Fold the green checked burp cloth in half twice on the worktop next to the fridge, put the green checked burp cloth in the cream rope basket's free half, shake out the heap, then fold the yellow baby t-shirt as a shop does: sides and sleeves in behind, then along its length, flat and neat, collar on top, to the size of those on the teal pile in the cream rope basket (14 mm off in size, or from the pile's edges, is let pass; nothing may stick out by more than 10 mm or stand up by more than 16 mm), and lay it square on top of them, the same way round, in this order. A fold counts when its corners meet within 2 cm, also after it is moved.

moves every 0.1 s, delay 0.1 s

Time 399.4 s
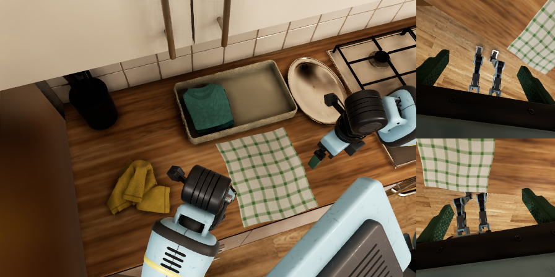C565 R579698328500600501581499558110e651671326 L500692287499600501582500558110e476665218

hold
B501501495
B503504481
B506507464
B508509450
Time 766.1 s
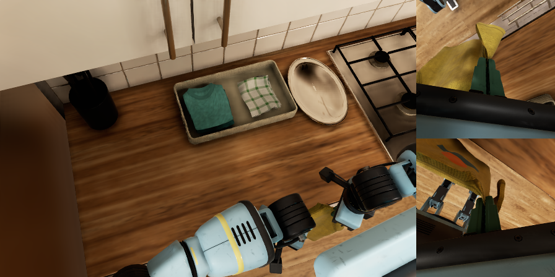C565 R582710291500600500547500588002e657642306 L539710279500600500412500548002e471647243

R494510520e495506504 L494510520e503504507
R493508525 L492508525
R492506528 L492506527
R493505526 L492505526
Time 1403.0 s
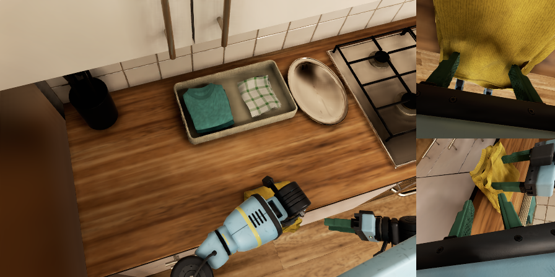C565 R588744290418555519447416513039e709700275 L554757299500600500595500530079e491702253

R499502501500500501500 L500500500
R498505501501500501504 L500499500
R497508502501499502500 L500498500
R497509502501499503505 L499497500
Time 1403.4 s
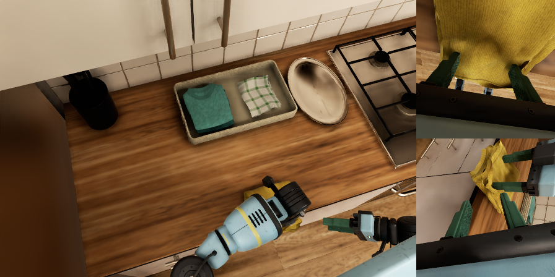C565 R587745291418553519448415512046e708701276 L554756299500600500595500530079e491702253

R497509502501500503500 L499497500
R496509502501500503504 L500497500500501501500
R496509502501499503500 L500496500
R497509502501499503504 L500496500
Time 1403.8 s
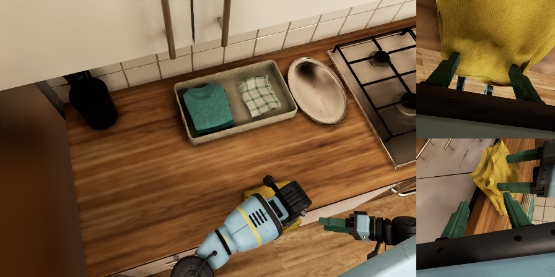C565 R585749292415549519452413510055e708706277 L554755298499600500596501529079e491701253

R497510501500499503500e498508502 L500496500
R496510500500499503503 L500496500
R496510500501499502500 L500496500
R497509500501499502504 L500496500
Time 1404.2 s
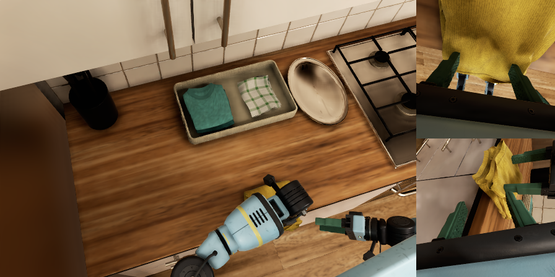C565 R584753292413545518456411509062e707710278 L554753298499600500596501529079e491700253

R497509501500499502500 L500496500
R496510500500499502500 L500495500
R496509500501499502500e499515500 L500496501
R497507500501499502504e501516498 L500497500
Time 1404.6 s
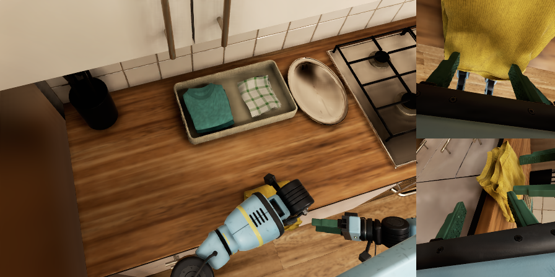C565 R582758292411542517458409508066e706715278 L554751298499600500596501529079e491699253

R499505500e500511498 L500497500
R499504500e500507499
hold
hold
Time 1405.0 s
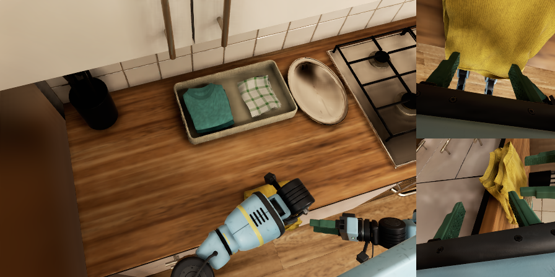C565 R581760292410541517460409507070e706720278 L554750299499600500596501529079e491699253

hold
hold
L499493499501500498500
L497486498501499495500
R500500500 L494484497502498492500
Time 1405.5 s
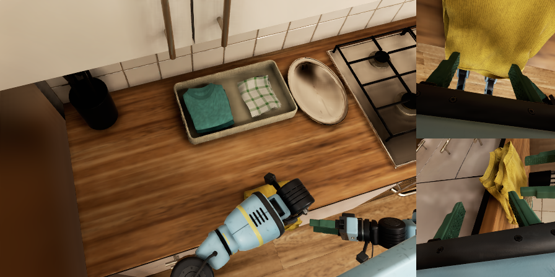C565 R581760292410541517460409507070e706721278 L554749298501600500596499529079e491698253

L493487496504497490500
L491492494505496489500
L489496492505496487497
L486497491505496487500
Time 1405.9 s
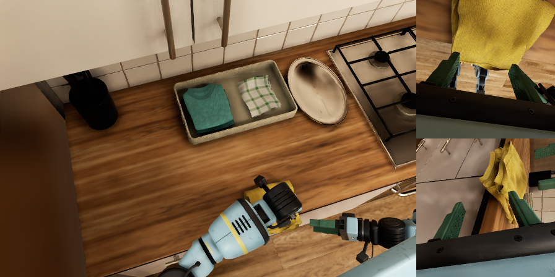C565 R581760292410541517460409507070e706721278 L551744297515599506593484533079e481699247

L485498490505495487500
L485498489506495487500
L484498489506495487500
L485498489506496487500
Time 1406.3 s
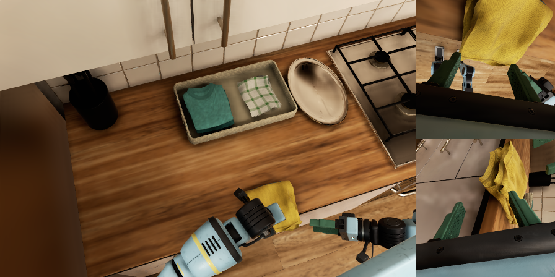C565 R581760292410541517460409507070e706721278 L544743292533593516585463537076e467705235

L486498489505496487500
L488498489505495487497
L490498490506495487500
L491500490507495487500
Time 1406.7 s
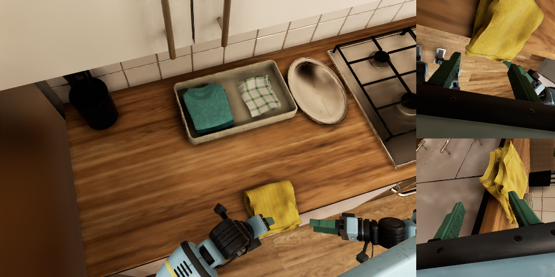C565 R581760292410541517460409507070e706721278 L538741287549583527573444538075e456711220

L492503490507495488500e485509464
L492506490507495488500
L493508489508495488500
L494510489508495488500
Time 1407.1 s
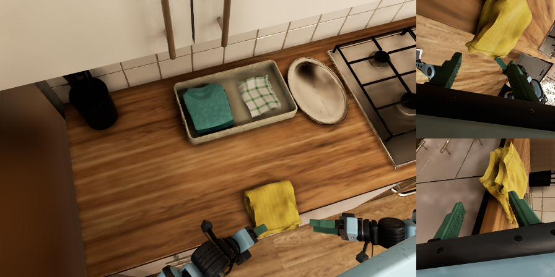C565 R581760292410541517459409507070e706721278 L534742283561569539558427536073e450716204

L495512490508495489497
L497513492507495489500
L499514494508495488500
L500516496508495488500
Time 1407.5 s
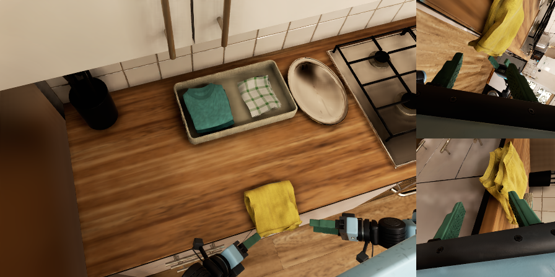C565 R581760292410541517460409507070e706721278 L532747279568552551542414531070e447721189

L501518498508495489500
L503518499508495491500
L504517500507496492500
L503514500506498494500
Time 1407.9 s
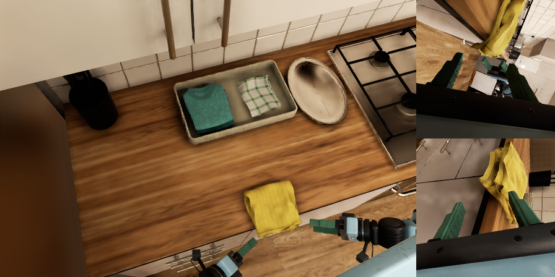C565 R581760292410541517460409507070e706721278 L533755278571533562525406522070e447725182

L502510501504498496500
L500506501
L500502500
hold
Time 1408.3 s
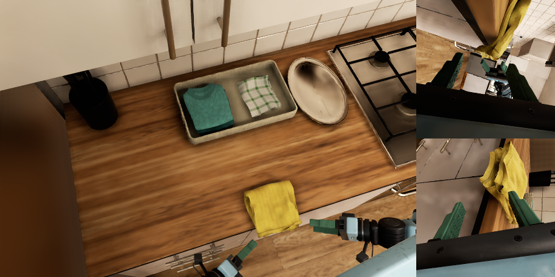C565 R581760292410541517460409507070e706721278 L533759278571524566518403517070e448730181

L500499500
hold
hold
R498501504500499501500 L499500504
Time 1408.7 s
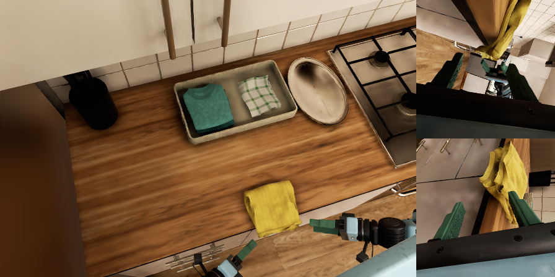C565 R581760292410541517460409507070e706721278 L533759278571524566518403517070e448730181

R496501508500498501505 L498501509500501500505
R493501510500498501500 L499501513
R491501511500498501505 L500501515500501500503
R490500509499497501500 L502500514
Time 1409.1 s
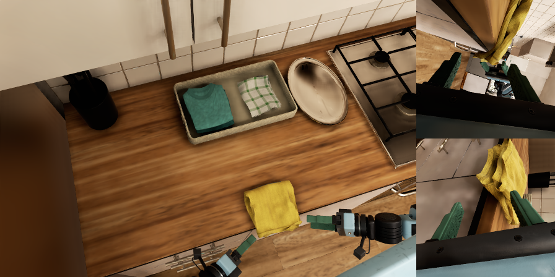C565 R580760295410540515460408506075e704720280 L533760281572524565518403517075e449733183

R489500507500497501500 L504501512500501500500
R488500505500497501500 L506501510
R487501503500497501500 L509501508500501500500
R485499501500497501500 L512501508e502497517
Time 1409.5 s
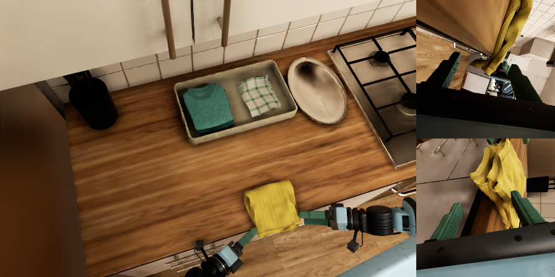C565 R574760299408538510462408504078e699717284 L535760287573524564518403516078e450735189

R484500499500497501500 L514500507e502494518
R485500498 L514500506e502493518
R486501496 L513501504500501500500e502495516
R486500496 L513500503e503502512
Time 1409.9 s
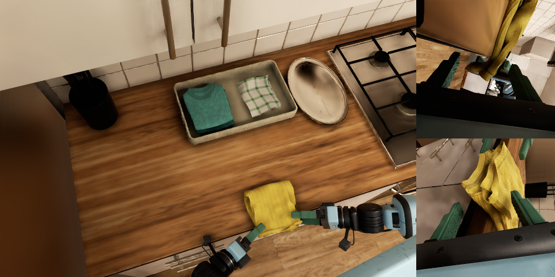C565 R567760298407537507463407503078e693718288 L541760290573524564518403516078e451733197

R486499496 L513499504e505510508
R487499497 L511500504e506514506
R489500497 L509500503e506514504
R492501498 L507500502e504512502
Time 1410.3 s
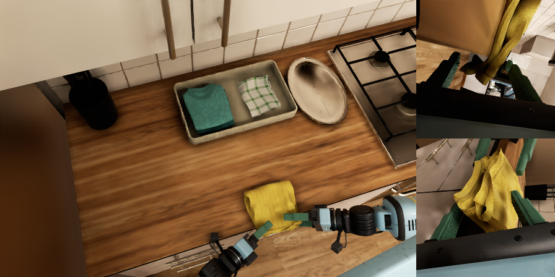C565 R561760296407537507463407503078e688722290 L547760292574524563519403516078e453736201

R494500498 L505500501e503508501
R497500499 Le502504501
L500499501
hold
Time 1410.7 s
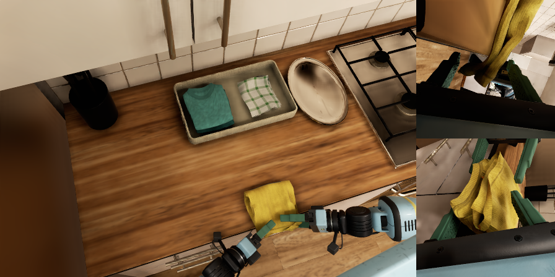C565 R559760296407537507463407503078e686724291 L548760292574524563519403516078e454740202

hold
hold
R500500500500500500497 L500500500500500500497
R500499500 L500499500
R501498500500500501494 L500498499
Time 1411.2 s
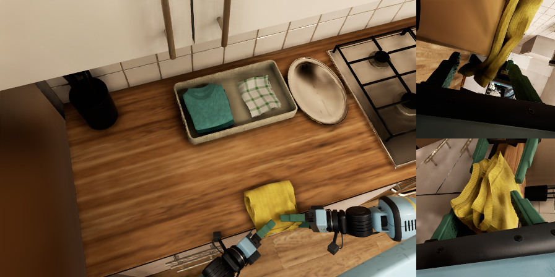C565 R559760296407537507463407503075e686724291 L548760292574524563519403516078e454740202

R501497499 L500497499
R501496499501500501494 L500496499500499499492
R502495500501500501500 L499496499
R502496500500499502494 L499496499501500500492
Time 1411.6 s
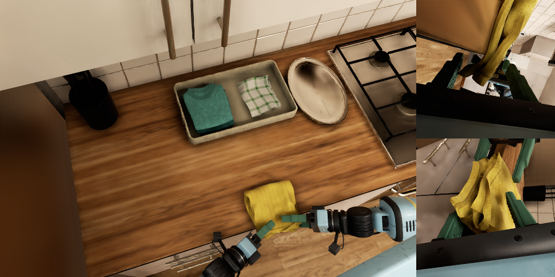C565 R560759295407536507464407503063e687725290 L548759292574524563518403516069e454740201

R502496499500499503500 L499496499501500500500
R502496499500500503494 L500496498501500499492
R502496499500500503500 L500496498
R502496500500500503494 L499496499501500499491
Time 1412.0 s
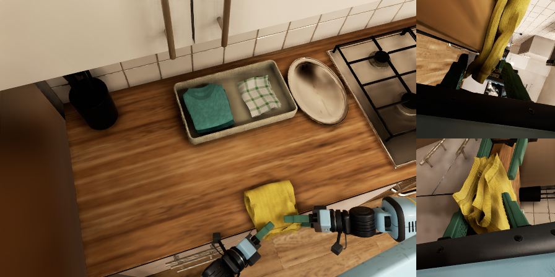C565 R561757295406533507467405502051e689725289 L548757291574523564517403515053e454740200

R502496501500500503500 L499496500
R501497500500500503497 L500496500500500499500
R500498500 L500497500500500499500
R500498500500500501500 L499498500
